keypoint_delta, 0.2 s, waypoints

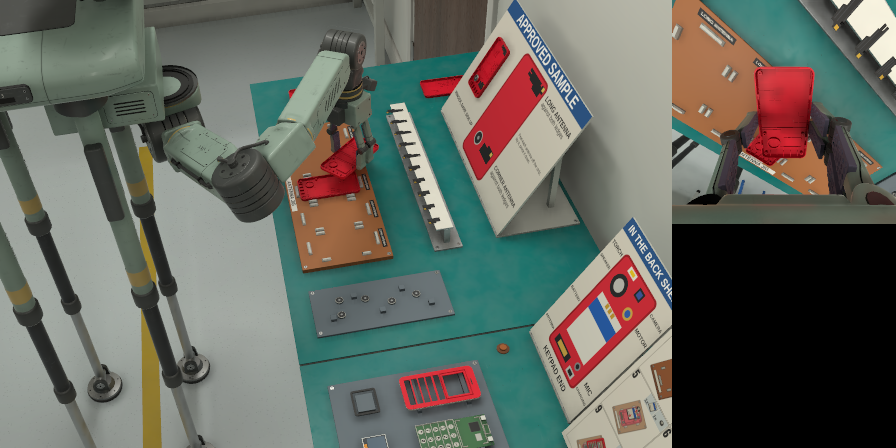R -31 1131 1378, 0 100 0, 77 0 -63, 64. Base. Camera 1203, -4 70 72, 100 5 0

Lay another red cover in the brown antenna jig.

R497503469515500501483500496 B500500500
